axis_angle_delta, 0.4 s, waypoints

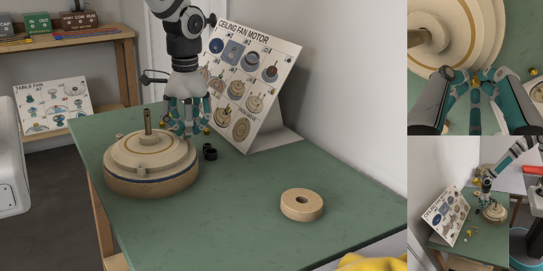R 523 140 94, 0 0 -100, 100 0 0, 24, tips 0 -20 146, 19 -6 146, 12 16 147, -12 17 146, -19 -6 147. Base. Camera 197 -640 511, 38 80 -46, 90 -43 -1

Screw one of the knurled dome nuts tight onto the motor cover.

position: 0.0 0.0 0.0; rotation: 0.00 0.00 1.00 48.3; thumb: 0.0 -0.1 0.0; index: 0.0 0.0 0.0; middle: 0.0 0.0 0.0; ring: 0.0 0.0 0.0; little: 0.0 0.0 0.0
